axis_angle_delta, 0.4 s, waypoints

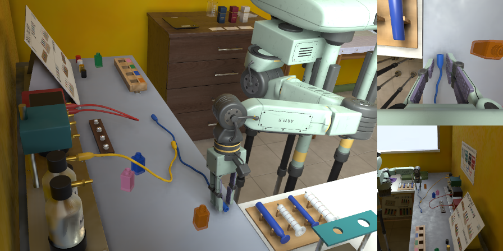R 545 313 27, 0 15 -99, 100 1 0, 27. Base. Camera 985 868 674, -42 -74 -53, -89 44 9

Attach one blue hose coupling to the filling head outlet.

position: 0.0 0.0 -0.7; rotation: -0.68 0.73 0.02 0.3; gripper: 0.0
base: 0.0 0.0 0.0
